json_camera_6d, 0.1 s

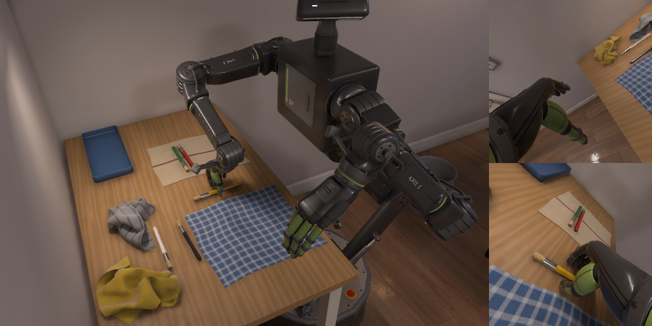R -93 82 1335, 4 80 60, -45 -52 73, 40, tips 15 19 125, 21 74 125, 4 74 125, -13 75 121, -28 77 109. L 138 142 809, 4 79 61, 91 -28 31, 96, tips 15 12 123, 21 -106 124, 4 -106 125, -13 -107 122, -28 -104 102. Base. Camera 1672, -4 -80 -60
{"right": {"position": [-0.093, 0.082, 1.335], "rotation": [-0.893, 0.297, -0.339, -0.449, -0.521, 0.726], "gripper": 0.040, "thumb": [0.015, 0.019, 0.125], "index": [0.021, 0.074, 0.125], "middle": [0.004, 0.074, 0.125], "ring": [-0.013, 0.075, 0.121], "little": [-0.028, 0.077, 0.109]}, "left": {"position": [0.138, 0.142, 0.809], "rotation": [-0.419, -0.538, 0.731, 0.907, -0.281, 0.313], "gripper": 0.096, "thumb": [0.015, 0.012, 0.123], "index": [0.021, -0.106, 0.124], "middle": [0.004, -0.106, 0.125], "ring": [-0.013, -0.107, 0.122], "little": [-0.028, -0.104, 0.102]}, "base": [0.000, 0.000, 0.000]}

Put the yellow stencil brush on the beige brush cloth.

{"right": {"position": [-0.093, 0.086, 1.338], "rotation": [-0.892, 0.297, -0.340, -0.450, -0.521, 0.725], "gripper": 0.040, "thumb": [0.015, 0.019, 0.125], "index": [0.021, 0.075, 0.125], "middle": [0.004, 0.075, 0.125], "ring": [-0.013, 0.075, 0.121], "little": [-0.028, 0.077, 0.109]}, "left": {"position": [0.138, 0.142, 0.809], "rotation": [-0.419, -0.538, 0.732, 0.907, -0.281, 0.313], "gripper": 0.096, "thumb": [0.015, 0.012, 0.123], "index": [0.021, -0.106, 0.124], "middle": [0.004, -0.106, 0.125], "ring": [-0.013, -0.107, 0.122], "little": [-0.028, -0.104, 0.102]}, "base": [0.000, 0.000, 0.000]}
